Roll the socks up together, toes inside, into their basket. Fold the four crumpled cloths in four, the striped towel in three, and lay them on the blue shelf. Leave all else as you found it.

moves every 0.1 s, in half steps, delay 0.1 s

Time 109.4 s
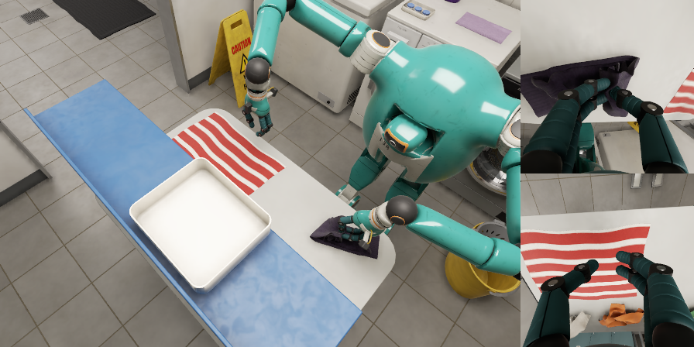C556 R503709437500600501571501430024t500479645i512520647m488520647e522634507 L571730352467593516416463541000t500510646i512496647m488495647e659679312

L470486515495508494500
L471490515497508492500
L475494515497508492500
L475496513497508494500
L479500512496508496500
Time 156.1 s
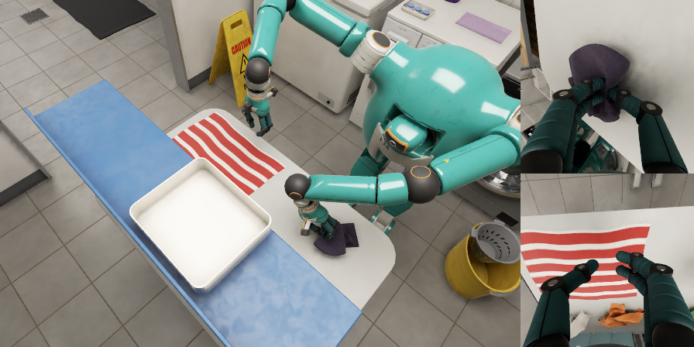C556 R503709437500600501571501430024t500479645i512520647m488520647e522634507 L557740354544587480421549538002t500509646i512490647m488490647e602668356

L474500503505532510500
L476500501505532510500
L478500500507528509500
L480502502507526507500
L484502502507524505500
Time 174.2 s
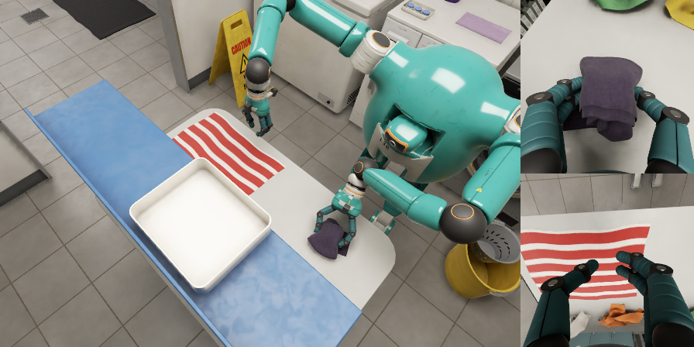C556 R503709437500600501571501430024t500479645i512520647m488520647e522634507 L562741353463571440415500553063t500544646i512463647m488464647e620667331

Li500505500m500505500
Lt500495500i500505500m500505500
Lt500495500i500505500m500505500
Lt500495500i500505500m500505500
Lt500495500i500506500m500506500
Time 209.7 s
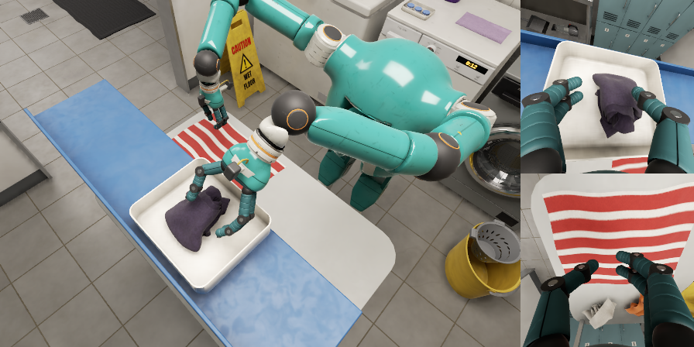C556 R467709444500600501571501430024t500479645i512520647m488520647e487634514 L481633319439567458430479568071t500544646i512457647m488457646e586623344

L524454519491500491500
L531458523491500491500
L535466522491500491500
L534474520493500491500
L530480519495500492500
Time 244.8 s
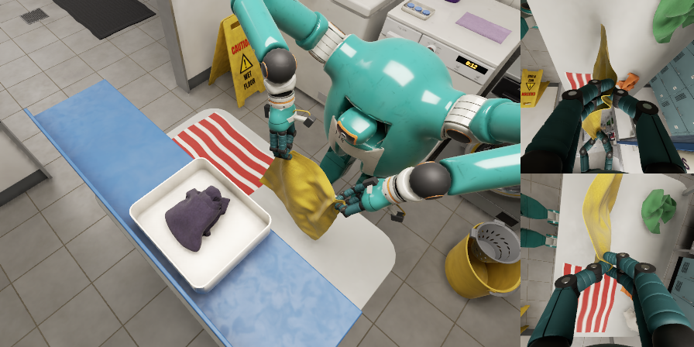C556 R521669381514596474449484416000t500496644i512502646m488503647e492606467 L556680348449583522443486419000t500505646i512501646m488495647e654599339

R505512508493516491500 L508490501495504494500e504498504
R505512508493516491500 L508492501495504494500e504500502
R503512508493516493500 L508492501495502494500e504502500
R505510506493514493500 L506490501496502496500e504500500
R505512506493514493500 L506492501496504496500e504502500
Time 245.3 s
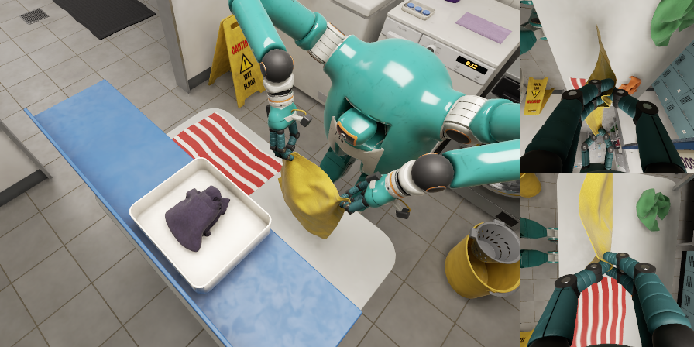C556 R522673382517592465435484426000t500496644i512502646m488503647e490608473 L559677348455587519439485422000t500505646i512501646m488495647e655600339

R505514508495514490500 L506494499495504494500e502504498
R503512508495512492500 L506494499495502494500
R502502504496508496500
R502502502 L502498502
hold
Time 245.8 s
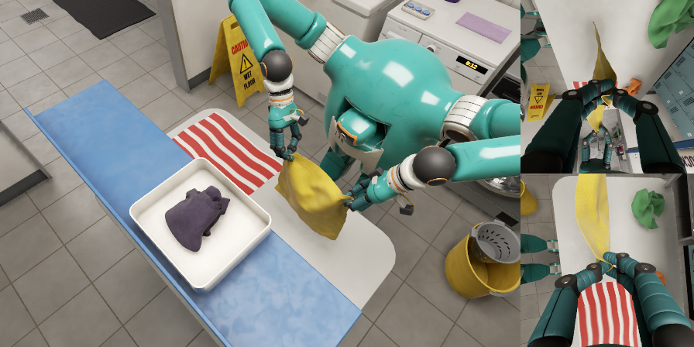C556 R523675384518589459426484434000t500496644i512502646m488503647e489609477 L560675348458589517437484424000t500505646i512501646m488495647e656600339

hold
hold
hold
hold
hold
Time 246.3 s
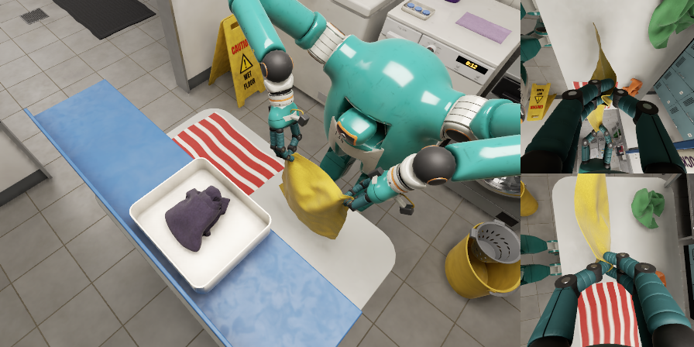C556 R523675384518589459426484434000t500496644i512502646m488503647e489609477 L560675348458589517437484424000t500505646i512501646m488495647e656600339

hold
hold
hold
hold
hold
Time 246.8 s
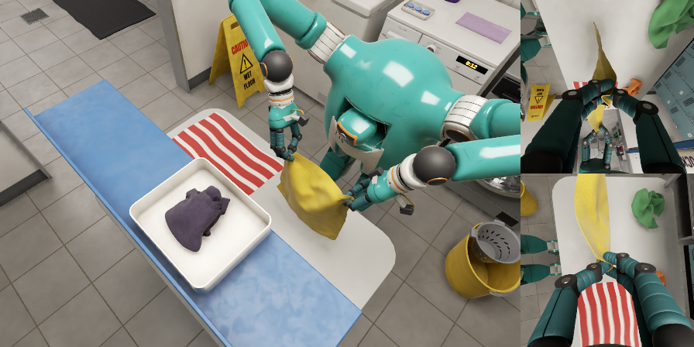C556 R523675384518589459426484434000t500496644i512502646m488503647e489609477 L560675348458589517437484424000t500505646i512501646m488495647e656600339

hold
hold
hold
hold
hold
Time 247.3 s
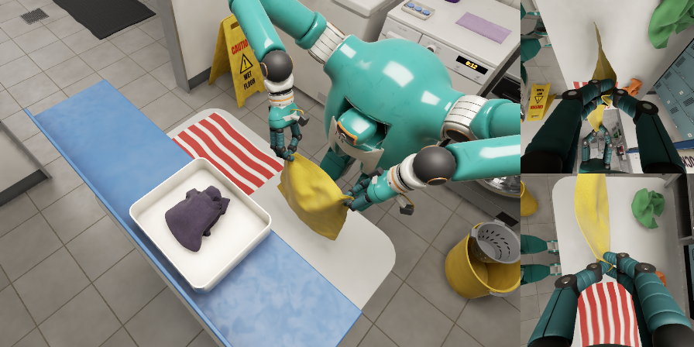C556 R524675384518589459426484434000t500496644i512502646m488503647e489609477 L560675348458589517437484424000t500505646i512501646m488495647e656600339

R504508502502500500500 L508508499500502498500e505510491
R511514505504500502500 L516516498500502496500e509514489
R511518505504498502500 L518518498497502494500e509514489
R508518503504498502500 L516518496497502494500e505512491
R506518501506500501500 L510516497499500494500e501510492
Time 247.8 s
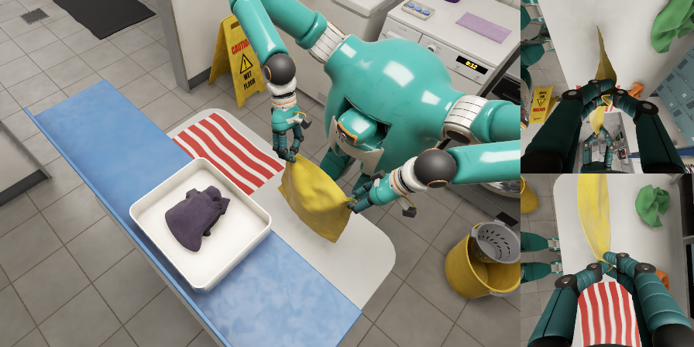C556 R525678385518590461427485433000t500496644i512502646m488503647e490609476 L563678348461591516435486425000t500505646i512501646m488495647e657602337

R504518500506500501500 L506516497499500494500e495508490
R498516496 L502516496e493508491
R493516493 L495516492e491510489
R486518485 L486518485e484516484
R479514478 L480514480e482518482
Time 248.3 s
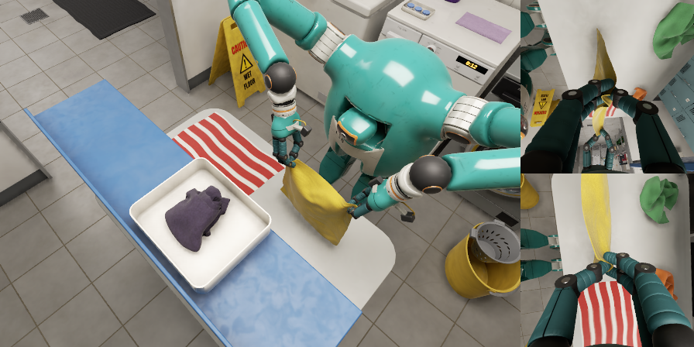C556 R525683384517592464427487432000t500496644i512503646m488503647e489609472 L564683346464592516435487425000t500505646i512501646m488495647e656605335

R477516474 L475516475e478522478
R475518475 L473518473e476522479
R475518475 L475520475e478524478
R477522476 L477522476e478524480
R479524476 L479524478
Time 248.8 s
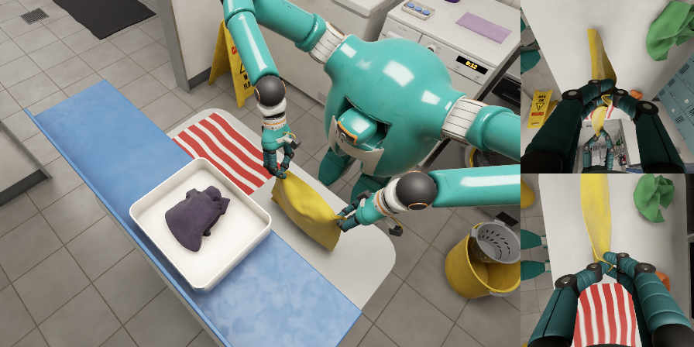C556 R519688377517592464428487432000t500496644i512503646m488503647e488612467 L557688340464592516435487425000t500505646i512501646m488495647e650610329

R479528478 L478526478
R479528478 L478528478
R478530478 L479530478
R479530478 L481530478
R482528480 L480528480
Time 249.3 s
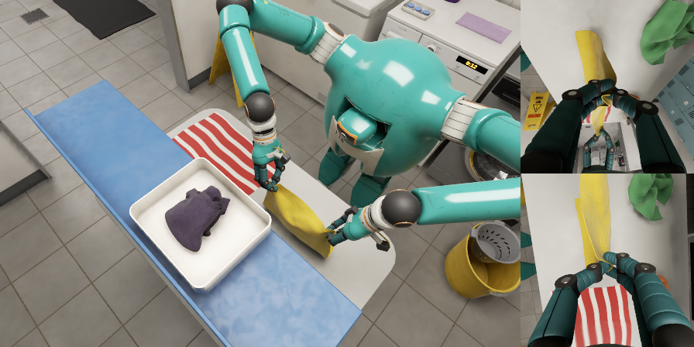C556 R513696371517592464427487432000t500496644i512503646m488503647e486617461 L551695334464592516435487425000t500505646i512501646m488495647e643614326

R482528480 L480528482
R482528480 L482528482
R482528480 L482528482
R484526482 L482524482
R484524484 L484524482
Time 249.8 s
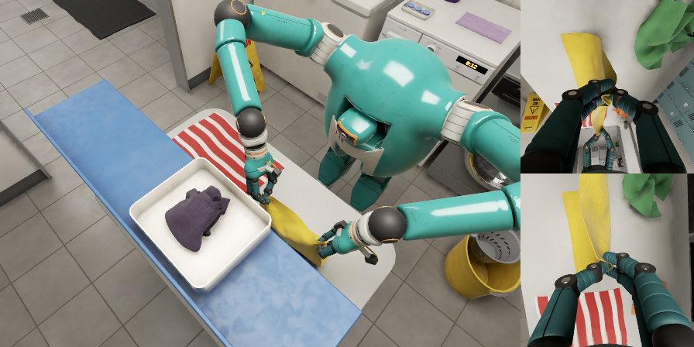C556 R508703366517592464428487432000t500496644i512503646m488503647e485623456 L546703329464592516435487425000t500505646i512501646m488495647e636619324

R484522486 L486524483
R486522485 L486524485
R488522485e500512484 L487522487
R489520487e500510486 L487518487
R489518489e500512486 L489518489
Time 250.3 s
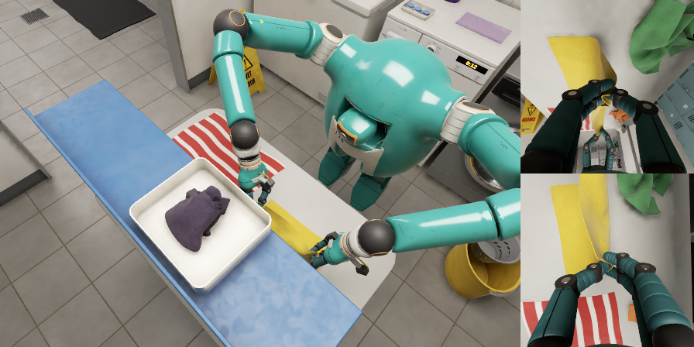C556 R504709362517592464428487432000t500496644i512503646m488503647e484627451 L542709325464592516435487425000t500505646i512501646m488495647e631623322

R489516489e499514490 L489516489
R491516489e499514490 L491516489
R489518489e499514488 L491518491
R491516491e499512492 L491514491
Re501504494 L495510494
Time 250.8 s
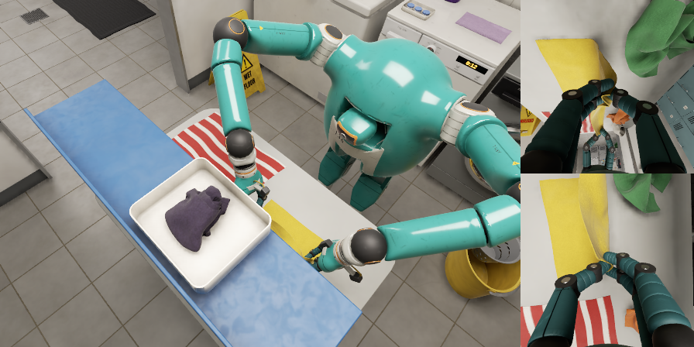C556 R501714359517592464428487432000t500496644i512503646m488503647e484631448 L539714322464592516435487425000t500505646i512501646m488495647e627626321

R500500498
hold
R500500500
hold
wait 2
R505500506498502502500 L507500505498500502500
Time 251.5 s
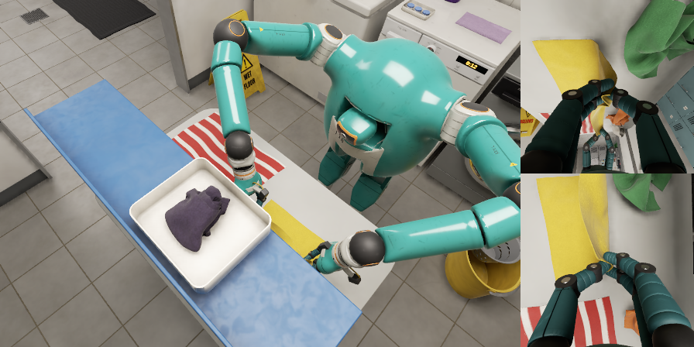C556 R501715359517592464428487432000t500496644i512503646m488503647e484632447 L539715321464592516435487425000t500505646i512501646m488495647e626627321

R509500511496502502500 L511500511496500504500
R512500515494502503500 L514500515494498505500
R512504517496502504500 L514502517494496505500
R512504517496504504500 L514504517494496505500
R512504517494504505500 L516506516496498504500
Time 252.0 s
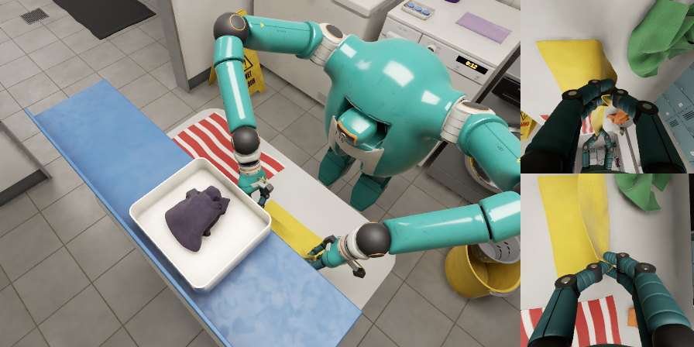C556 R503715362513591461427482434000t500496644i512503646m488503647e484629450 L542715325460591511437482424000t500505646i512501646m488495647e629624322

R514506519494504505500 L516506516494498505500
R516506518495504507500 L518506518492496505500
R514508521493504507500 L518506520492496505500e509484507
R517510522493504507500e505484508 L519508522493496507500e514492500
R519512522493504507500e497498510 L521512522493496507500e514496500
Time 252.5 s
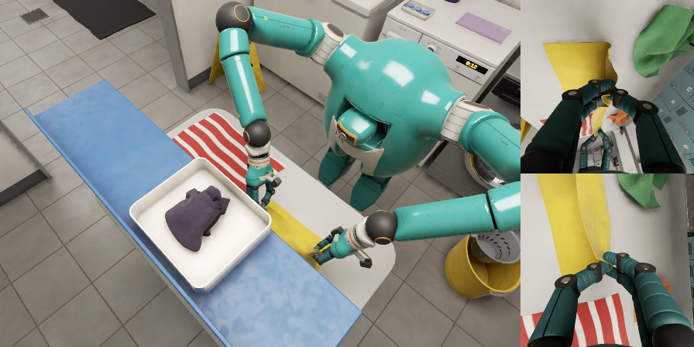C556 R507717367507589455426474438000t500496644i512502646m488503647e486623452 L547717330455589505440474424000t500505646i512501646m488495647e632619323

R519512522493504507500e493506511 L521514522493496507500e516502498
R517516524493504507500e491512511 L521516522493496509500e523520487
R517522526493506507500 L521520524491496509500e532542480
R519522524491506509500 L521520522491494509500e534552478
R517524522491506509500 L519524522491494509500
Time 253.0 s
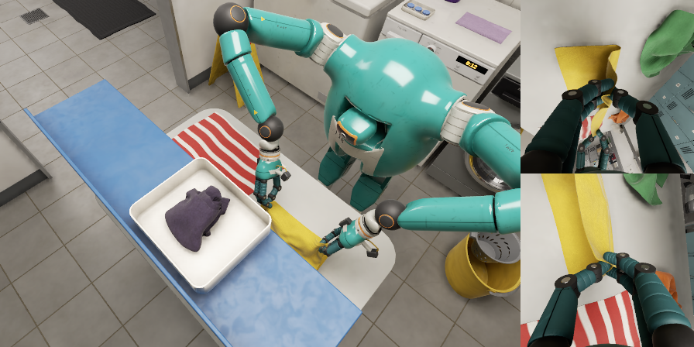C556 R512721373499586449425465443000t500496644i512502646m488503647e484625454 L552721336449586497445465424000t500505646i512501646m488495647e638623321

R514522521491506509500 L516524520491494509500
R514526521491504507500 L516524520491494509500
R514528519491504507500 L516526518491496509500
R512528517491506509500 L514528517491496509500
R510528515491504509500 L512528515491496509500
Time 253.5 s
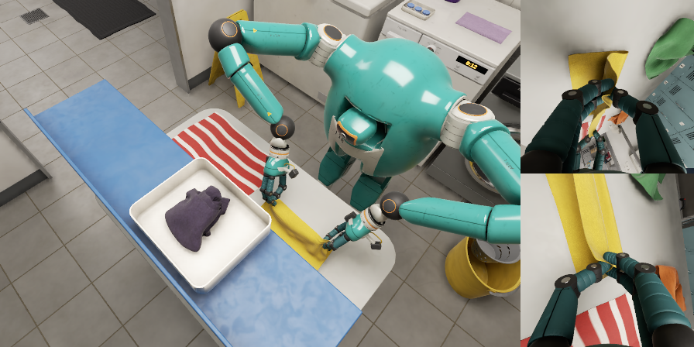C556 R516728378490581442426455450000t500496644i512502646m488503647e479637456 L557728341442581488453455425000t500505646i512501646m488495647e643637317

R509526513491504507500 L511526513491496507500
R507526511493504507500e497536488 L509524511493496507500
R505526510495504507500 L505524511495496507500e503550494
R505524508495504507500 L501524512495498507500e523580493
R505522506494504505500 L503522508495498507500e546606499
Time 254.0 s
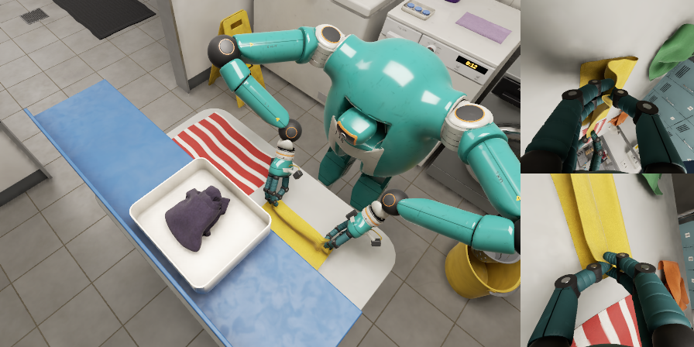C556 R518734381482576437428446456000t500496644i512502646m488503647e478648454 L559734344438576480459446426000t500505646i512501646m488495647e643649314

R503522506494502505500 L505524508494498505500e555622508
R500516504494502505500 L506518503494496505500e560622520
R502516504496502504500 L501516506496498504500e558628534
R502518504496502504500 L500518504496498504500e560636550
R500512502496502502500 L506514495496496504500e552606551
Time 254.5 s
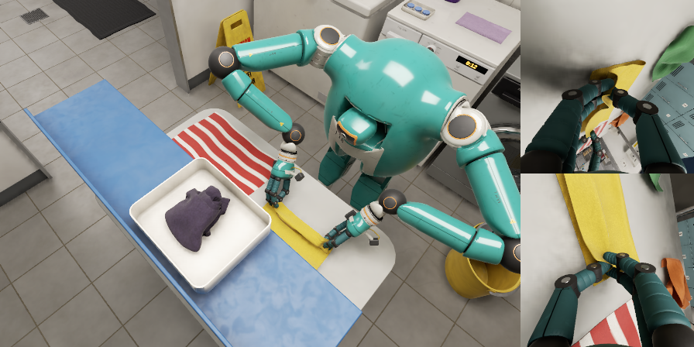C556 R519739382477572434429441460000t500496644i512502646m488503647e478656452 L559739346435572476462442428000t500505646i512501646m488495647e656680318

Le529552529
hold
hold
hold
hold
R500496502 L502494500
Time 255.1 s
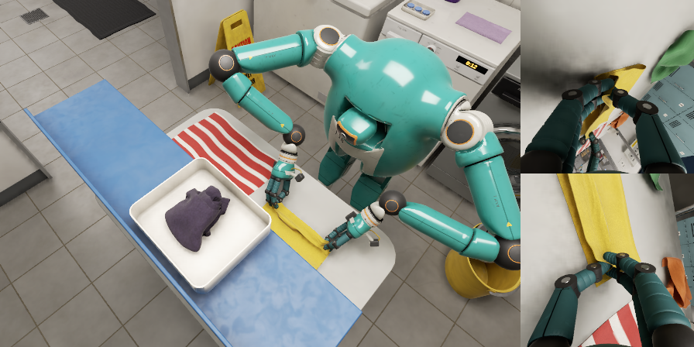C556 R519740382477571434429441461000t500496644i512502646m488503647e478658451 L560740345434571474464440428000t500505646i512501646m488495647e663694324

R503490506 L504490502
R503488508 L506490503
R505492508 L509492505
R505498506 L511498505
R507504507 L511504505e511516511
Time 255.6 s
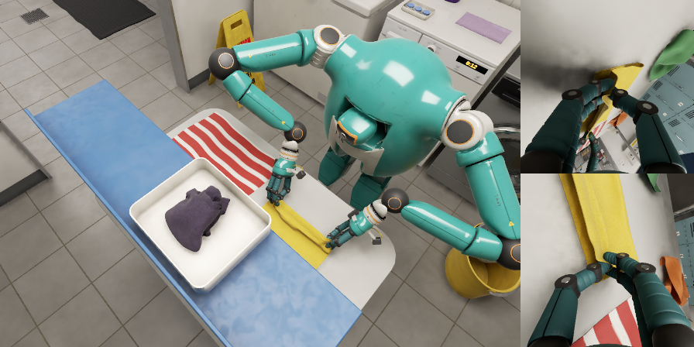C556 R519738384477571434429441461000t500496644i512502646m488503647e478657452 L561738346434571474464440428000t500505646i512501646m488495648e664693324

R507508507 L509508507e519540524
R505510508 L507508507e522552534
L504504502e515536527
hold
hold
